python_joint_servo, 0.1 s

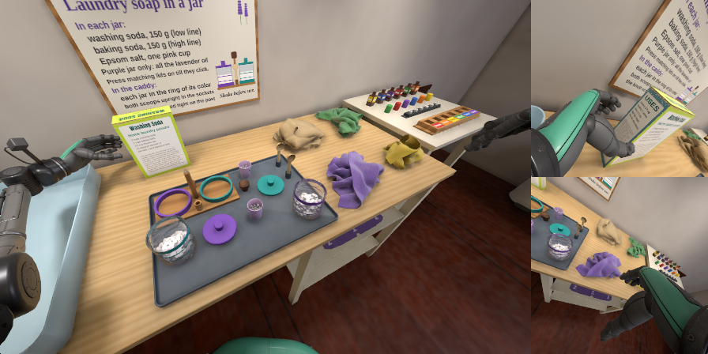R joints 9 67 37 121 83 -97 5, 402 -393 291, -1 0 -100, 97 26 -1, 96, tips 15 -12 123, 21 106 124, 4 106 125, -13 107 122, -28 104 102. L joints 41 39 21 42 97 -60 -10, 629 526 139, 53 -80 -27, -85 -52 -11, 74, tips 15 -2 124, 21 -92 125, 3 -91 125, -13 -92 122, -28 -94 108. Torso joints 242. Base. Head 3 37. Camera 142 4 497, 72 4 -70, 5 -100 -1
right.servo_j([0.151, 1.169, 0.638, 2.105, 1.441, -1.691, 0.087])
right.gripper.move(0.096)
right.move_thumb(0.015, -0.012, 0.123)
right.move_index(0.021, 0.106, 0.124)
right.move_middle(0.004, 0.106, 0.125)
right.move_ring(-0.013, 0.107, 0.122)
right.move_little(-0.028, 0.104, 0.102)
left.servo_j([0.723, 0.683, 0.359, 0.740, 1.693, -1.055, -0.167])
left.gripper.move(0.074)
left.move_thumb(0.015, -0.002, 0.124)
left.move_index(0.021, -0.092, 0.125)
left.move_middle(0.003, -0.091, 0.125)
left.move_ring(-0.013, -0.092, 0.122)
left.move_little(-0.028, -0.094, 0.108)
torso.move(0.242)
base.move(0.000, 0.000, 0.000)
head.move(0.050, 0.645)

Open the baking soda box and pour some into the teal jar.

left.servo_j([0.723, 0.683, 0.358, 0.743, 1.691, -1.054, -0.163])
left.move_middle(0.004, -0.091, 0.125)
